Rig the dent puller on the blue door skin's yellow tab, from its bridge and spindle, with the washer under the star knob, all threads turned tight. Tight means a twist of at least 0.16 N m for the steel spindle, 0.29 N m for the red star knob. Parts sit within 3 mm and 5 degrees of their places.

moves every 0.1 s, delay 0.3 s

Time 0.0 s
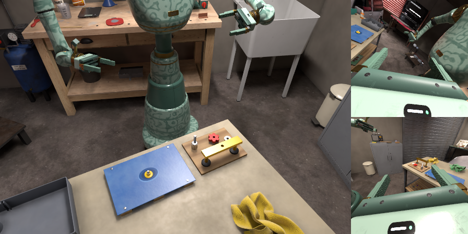C543 R422638475595507469472471408110e363563510 L554609519406508467466469589110e591593607

hold
B501498500
B504493500
B509486499
B513479499
B517473499
B521466498
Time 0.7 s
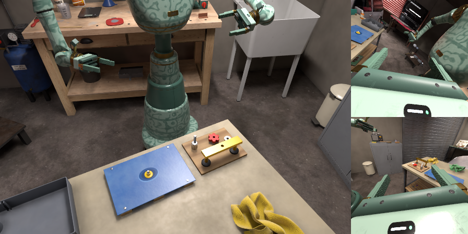C543 R421638473595507469472471408110e361563507 L553609517406507467467469589110e590593604

B525460498
B528456498
B531451498
B532448497
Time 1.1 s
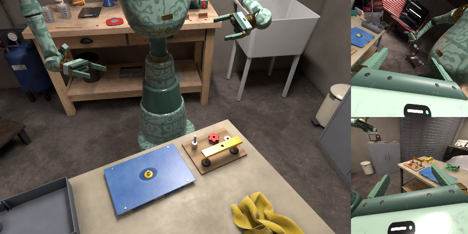C543 R412638459595507469472471409110e353563494 L544609502406508468467469589110e581593589

B533446497
B535444497
B535444497
B535444497
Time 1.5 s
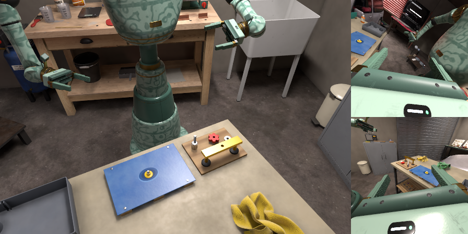C543 R398638437595507468471471409110e339563473 L530609479405508468468469589110e568593567

B534445498
B532448498
B530451498
B529454498
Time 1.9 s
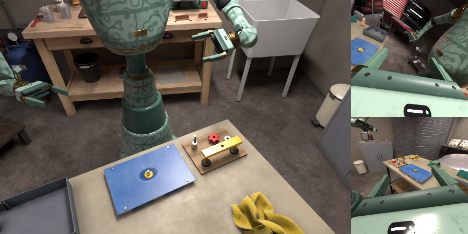C543 R382638414594507467470471409110e324563450 L515609455405508469468469590110e554593542

B525460498
B522465498
B518471498
B513478499
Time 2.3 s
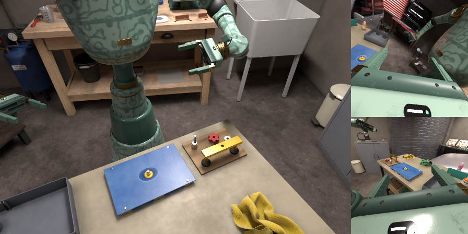C543 R369638395594507467470471409110e311563432 L502609435405508470469469590110e542593522

B509485499
B505492500
hold
hold
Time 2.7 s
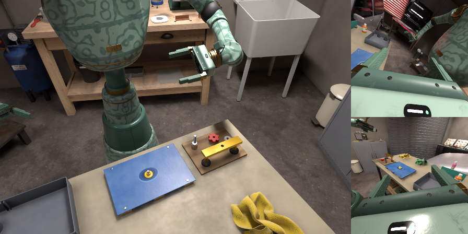C543 R362638385594507466470471409110e305563423 L496609425405508470469469590110e536593512

hold
hold
hold
hold
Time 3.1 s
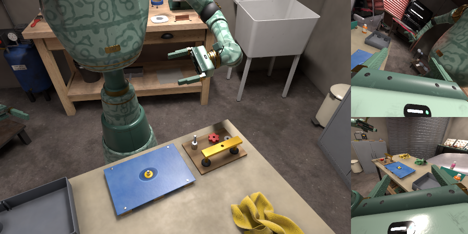C543 R363638385594507466470471409110e304563422 L496609425405508470469469590110e535593511

hold
L502501498503498498500
L504502496506495496500
L506503493509492494500
